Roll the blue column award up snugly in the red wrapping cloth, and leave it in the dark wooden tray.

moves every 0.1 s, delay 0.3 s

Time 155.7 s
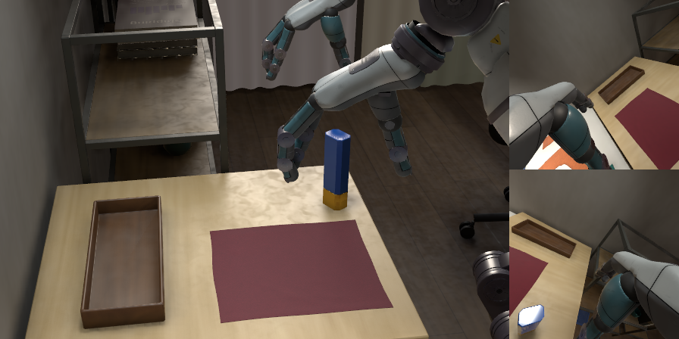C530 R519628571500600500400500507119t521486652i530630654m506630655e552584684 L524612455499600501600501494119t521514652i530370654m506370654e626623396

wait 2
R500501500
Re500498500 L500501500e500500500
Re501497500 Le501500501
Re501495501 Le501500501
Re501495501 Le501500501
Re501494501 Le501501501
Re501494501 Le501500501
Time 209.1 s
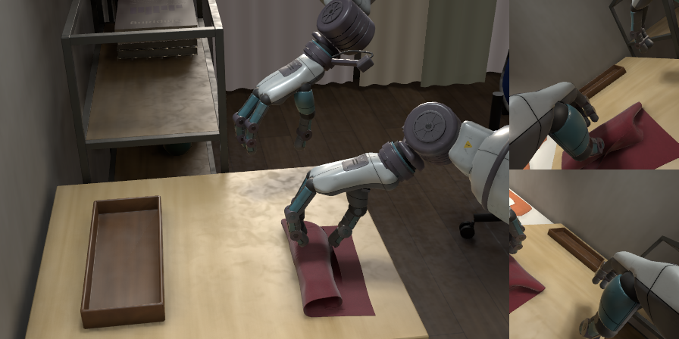C530 R503657556486599495406486469079t522508653i530608654m506608655e557559670 L518668497484599499599516505035t521469653i530414654m506414655e644630425

L488499499501500479500
L488500499501500479500
L489500500501500479500
L489500500501499480500
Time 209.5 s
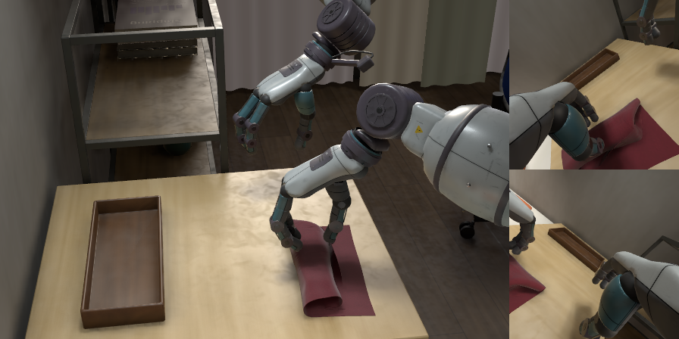C530 R503658556486599495406486468079t522508653i530608654m506608655e557559670 L515668496510600500599490505035t521469653i530414654m506414655e627628427

L489500499501499480500
L490501499501500482500
L492501500501500485500
L495500500500500490500
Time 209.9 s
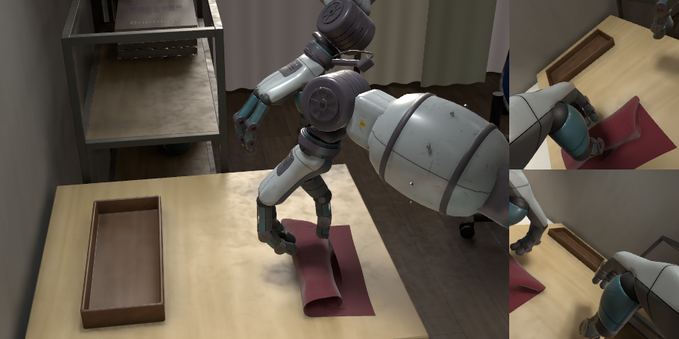C530 R503658556486599495406486469079t522508653i530608654m506608655e557559670 L512668496541591502591459505035t521469653i530414654m506414655e611628435

L497499500500500495500
hold
hold
L500508499500500501500
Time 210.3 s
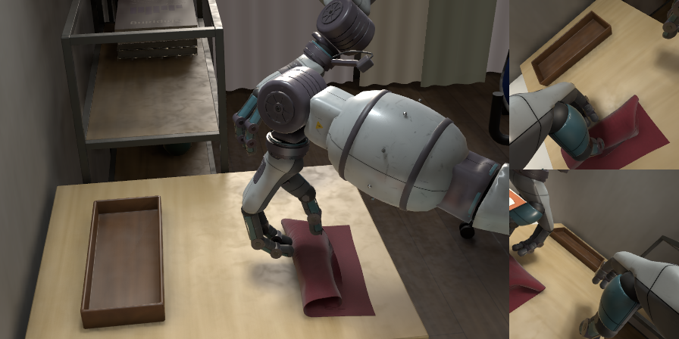C530 R503658556486599495406486469079t522508653i530608654m506608655e557559670 L510667497552586502586448504035t521469653i530414654m506414655e603627440

L500515499
L504518500
L506514500
L509511500
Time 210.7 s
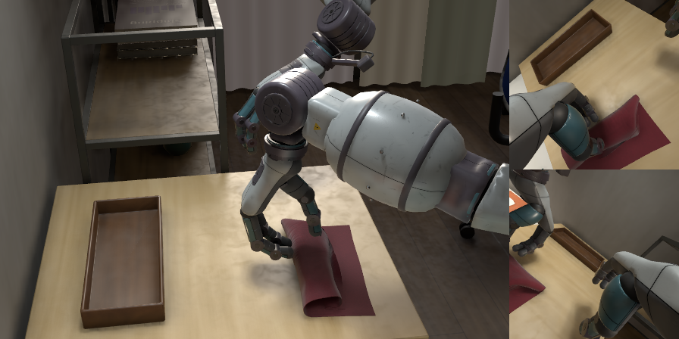C530 R503658556486599495406486468079t522508653i530608654m506608655e557559670 L510671496551586503586449504035t521469653i530414654m506414655e604628440

L508509500
L505508500
L502509500
L501507501
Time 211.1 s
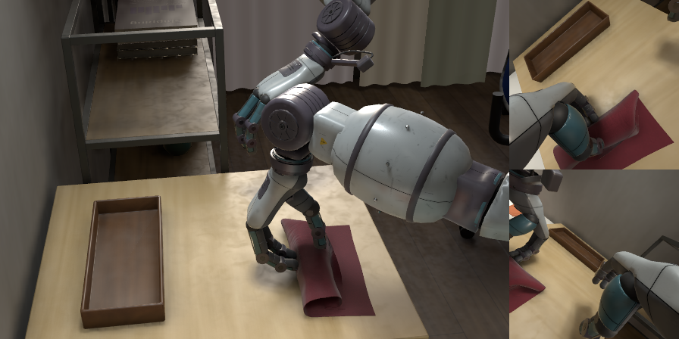C530 R503657556486599495406486468079t522508653i530608654m506608655e557559670 L513675496551586502586449504035t521469653i530414654m506414655e607629439

Lt500499500m500501499
Lt501494500i500502500m500502499
Lt501493499m500502499
Li500502500
